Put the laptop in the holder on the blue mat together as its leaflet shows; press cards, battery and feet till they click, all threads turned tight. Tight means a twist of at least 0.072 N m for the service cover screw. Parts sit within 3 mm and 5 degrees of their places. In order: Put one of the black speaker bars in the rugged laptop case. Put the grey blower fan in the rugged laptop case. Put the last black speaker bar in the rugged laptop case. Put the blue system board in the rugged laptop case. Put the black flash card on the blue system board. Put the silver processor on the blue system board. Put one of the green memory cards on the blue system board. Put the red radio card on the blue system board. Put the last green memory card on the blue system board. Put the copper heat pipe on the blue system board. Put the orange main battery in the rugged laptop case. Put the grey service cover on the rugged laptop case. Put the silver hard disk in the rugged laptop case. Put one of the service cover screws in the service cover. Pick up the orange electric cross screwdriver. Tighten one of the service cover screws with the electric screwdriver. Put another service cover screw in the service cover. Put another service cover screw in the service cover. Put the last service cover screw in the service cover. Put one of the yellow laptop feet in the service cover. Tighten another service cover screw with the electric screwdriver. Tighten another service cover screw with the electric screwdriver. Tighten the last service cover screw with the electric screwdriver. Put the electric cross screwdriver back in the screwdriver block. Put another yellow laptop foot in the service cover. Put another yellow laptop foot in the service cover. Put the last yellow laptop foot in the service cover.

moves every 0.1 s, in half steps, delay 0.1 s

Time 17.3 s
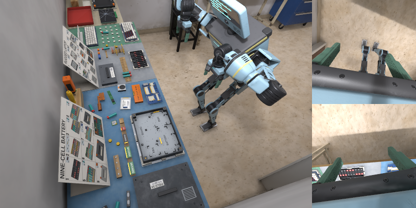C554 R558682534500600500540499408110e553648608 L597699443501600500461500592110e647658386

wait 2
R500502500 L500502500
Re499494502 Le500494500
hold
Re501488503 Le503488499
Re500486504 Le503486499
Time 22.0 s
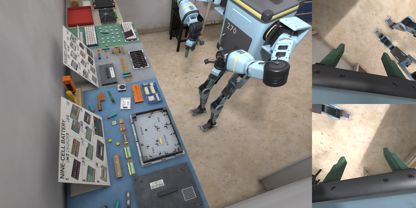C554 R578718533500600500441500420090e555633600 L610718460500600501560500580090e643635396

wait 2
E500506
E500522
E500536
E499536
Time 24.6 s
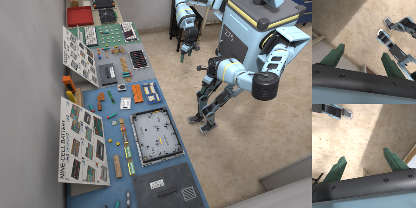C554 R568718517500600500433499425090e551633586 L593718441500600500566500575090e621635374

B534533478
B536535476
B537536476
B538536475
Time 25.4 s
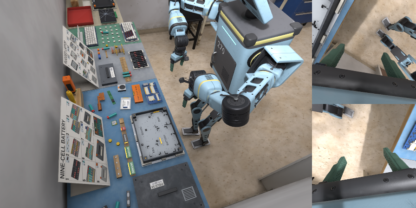C554 R548718491500600500423499436090e541633562 L562718413500600501577500564090e580635342

B539538474
B539537475
B538536475
B537535476
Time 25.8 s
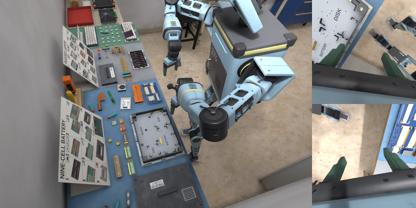C554 R536718479500600500418500442090e535633550 L543718399500600501581500558090e556635327

B535534477
B534533478
B532531478
B530529480
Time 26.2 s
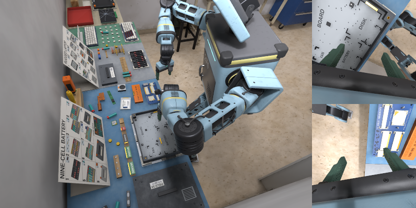C554 R524718468500600500414500448090e528633539 L526718388500600501585500552090e533635316

B528527481
B526525483
B523523485
B521521486
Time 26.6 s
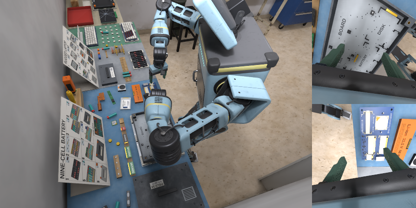C554 R514718460500600500411500454090e522633531 L511718381500600501588500547090e513635308

B518518488
B515515490
B512512492
B509508494
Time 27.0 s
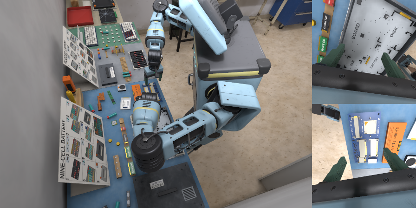C554 R507718455500600500410500457090e518633525 L501718376500600501590500544090e501635303

B506505496
hold
hold
hold
